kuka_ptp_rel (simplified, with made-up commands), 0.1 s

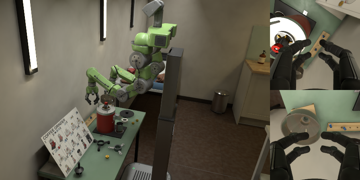R joints 12 -19 36 88 148 109 43, 473 -269 920, 26 0 -97, 0 100 0, 24, tips 18 -20 130, 18 20 131, -18 20 131, -18 -20 131. L joints -16 -11 52 72 131 140 -9, 474 66 991, 3 -9 -100, 89 46 -1, 18, tips 19 18 147, 18 -17 146, -18 -17 147, -18 17 146. Torso joints 844. Base. Camera -216 1537 1811, 21 -89 -40, -96 -26 7

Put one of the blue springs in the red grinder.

R: GRIP(23.6)
L: PTP_REL {A1 0.31, A2 2.41, A3 -3.27, A4 0.25, A5 0.37, A6 -1.59, A7 9.62}
L: GRIP(19.2)
